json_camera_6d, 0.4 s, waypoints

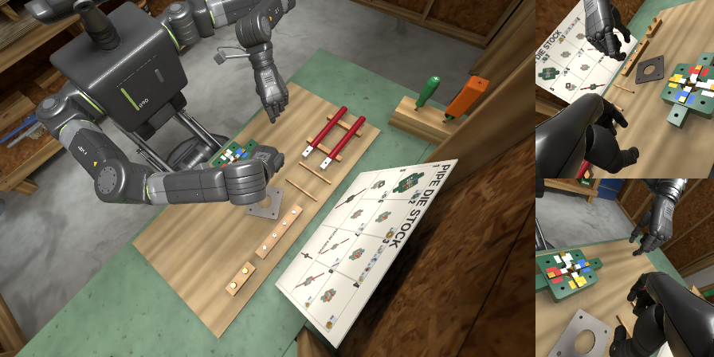R -12 -12 666, 10 40 91, 22 -90 37, 25, tips 17 19 106, 16 75 107, 6 44 74, -10 40 66, -21 40 60. L 6 -195 758, 10 40 91, -34 -85 41, 21, tips 15 -22 124, 15 -72 126, 6 -43 74, -10 -40 66, -22 -39 60. Base. Camera 742, -10 -40 -91
{"right": {"position": [-0.012, -0.012, 0.666], "rotation": [-0.971, -0.163, 0.177, 0.220, -0.901, 0.375], "gripper": 0.025, "thumb": [0.017, 0.019, 0.106], "index": [0.016, 0.075, 0.107], "middle": [0.006, 0.044, 0.074], "ring": [-0.010, 0.040, 0.066], "little": [-0.021, 0.040, 0.060]}, "left": {"position": [0.006, -0.195, 0.758], "rotation": [-0.935, 0.350, -0.053, -0.340, -0.845, 0.412], "gripper": 0.021, "thumb": [0.015, -0.022, 0.124], "index": [0.015, -0.072, 0.126], "middle": [0.006, -0.043, 0.074], "ring": [-0.010, -0.040, 0.066], "little": [-0.022, -0.039, 0.060]}, "base": [0.000, 0.000, 0.000]}

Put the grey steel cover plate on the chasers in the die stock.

{"right": {"position": [-0.006, 0.013, 0.725], "rotation": [-0.971, -0.163, 0.177, 0.219, -0.901, 0.375], "gripper": 0.025, "thumb": [0.017, 0.019, 0.106], "index": [0.016, 0.074, 0.108], "middle": [0.006, 0.044, 0.074], "ring": [-0.010, 0.040, 0.067], "little": [-0.021, 0.040, 0.060]}, "left": {"position": [0.006, -0.195, 0.759], "rotation": [-0.932, 0.358, -0.055, -0.348, -0.842, 0.412], "gripper": 0.021, "thumb": [0.015, -0.022, 0.124], "index": [0.015, -0.071, 0.126], "middle": [0.006, -0.044, 0.074], "ring": [-0.010, -0.039, 0.066], "little": [-0.021, -0.039, 0.060]}, "base": [0.000, 0.000, 0.000]}
